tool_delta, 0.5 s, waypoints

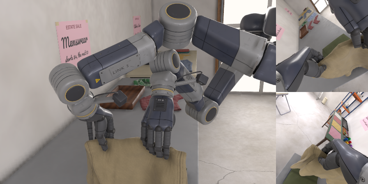R 54 338 566, 0 100 0, -25 0 -97, 3, tips 17 42 122, 19 62 126, 5 59 125, -13 55 122, -28 55 109. L -109 338 607, 0 100 0, -25 -1 -97, 3, tips 18 -42 122, 24 -61 126, 5 -59 125, -12 -56 122, -28 -55 110. Base. Camera 1357, -2 30 95, 100 5 0

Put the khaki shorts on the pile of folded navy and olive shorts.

R498365596473499500497t505536478i501472487m500488494r501494498l500500500 L497364595472500500497t503464477i496526488m500513494r500502499l500500500 B500500500
